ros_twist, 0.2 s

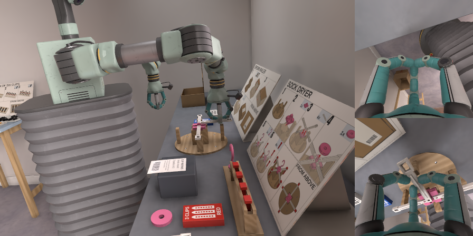R 540 -151 91, 0 1 -100, -99 -13 0, 17, tips 0 -16 132, 16 8 132, -13 6 131. L 347 180 108, 0 0 -100, -16 -99 0, 0, tips 0 8 133, 7 -4 134, -7 -3 134. Base. Camera 138 -1005 431, 24 92 -31, 95 -29 -12

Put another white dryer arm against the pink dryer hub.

right_twist: {linear: {x: 0.002, y: 0.006, z: -0.042}, angular: {x: 0.04, y: 0.03, z: -0.04}}
right_gripper: {position: 0.002}
right_thumb: {thumb_x: 0.000, thumb_y: 0.000, thumb_z: 0.000}
right_index: {index_x: 0.000, index_y: 0.000, index_z: 0.000}
right_middle: {middle_x: 0.000, middle_y: 0.000, middle_z: 0.000}
left_twist: {linear: {x: 0.000, y: 0.000, z: 0.000}, angular: {x: 0.00, y: 0.00, z: 0.00}}
left_gripper: {position: 0.000}
left_thumb: {thumb_x: 0.000, thumb_y: 0.000, thumb_z: 0.000}
left_index: {index_x: 0.000, index_y: 0.000, index_z: 0.000}
left_middle: {middle_x: 0.000, middle_y: 0.000, middle_z: 0.000}
cmd_vel: {linear: {x: 0.000, y: 0.000}, angular: {z: 0.00}}
